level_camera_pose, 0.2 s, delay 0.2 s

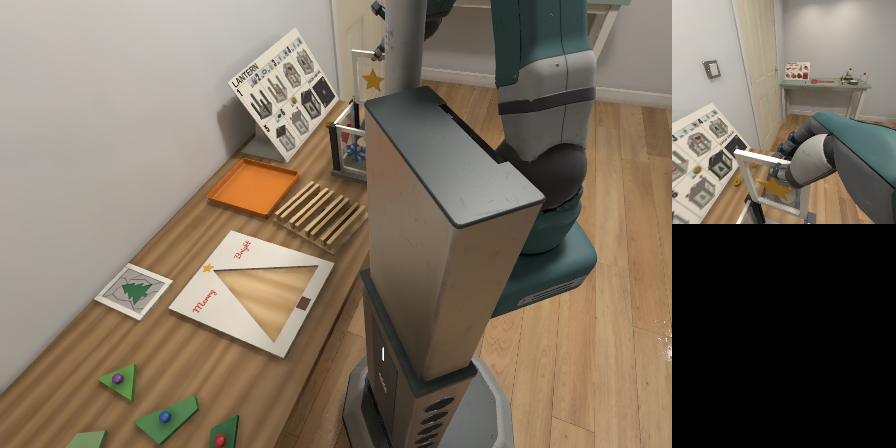R 72 435 985, -59 73 34, 49 -1 87, 3, tips 16 36 124, 21 54 126, 4 54 125. Base. Camera 1567, -7 74 67, 100 9 0
R518609496441573534549499587003t500500500i500500500m500500500 B500500500

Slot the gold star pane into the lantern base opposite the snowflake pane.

R518613496441573535550500587000t503516494i499488495m500496498
